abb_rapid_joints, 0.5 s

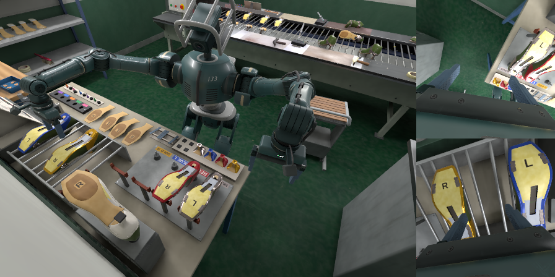R joints 119 52 -122 55 108 -85 10, 562 -497 995, 14 -2 -99, -21 -98 -1, 84. L joints 133 38 -128 52 121 -104 6, 535 393 1126, 0 0 -100, 0 -100 0, 110. Torso joints 316. Base. Camera 917 324 1620, -65 -22 -72, -35 94 3
T_ROB_R: MoveAbsJ [118.5,52.3,-121.8,54.7,107.7,-84.8,10.1], vmax, fine, tool0;
T_ROB_R: g_MoveTo 84.0;
T_ROB_L: MoveAbsJ [132.6,38.0,-127.8,51.6,120.6,-103.6,6.3], vmax, fine, tool0;
T_ROB_L: g_MoveTo 110.0;
Set_torso [316.0];
Set_base [0.0,0.0,0.0];

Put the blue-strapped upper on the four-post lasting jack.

T_ROB_R: MoveAbsJ [118.5,52.2,-121.8,54.6,107.7,-84.8,10.1], vmax, fine, tool0;
T_ROB_L: MoveAbsJ [132.5,38.0,-127.8,51.5,120.6,-103.6,6.2], vmax, fine, tool0;
Set_base [-34.8,-74.5,0.0];
